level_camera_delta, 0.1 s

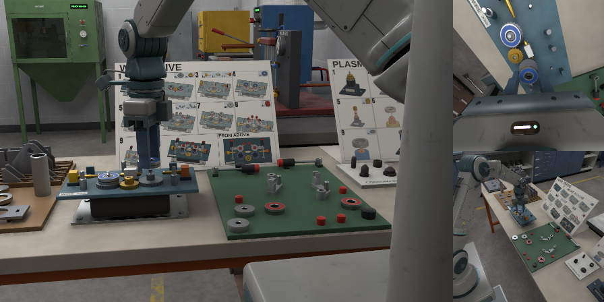R -150 246 839, 0 100 0, 21 0 98, 38. Base. Camera 358, 0 27 96, 100 1 0

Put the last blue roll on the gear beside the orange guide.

R500509500500500500490 B500500500
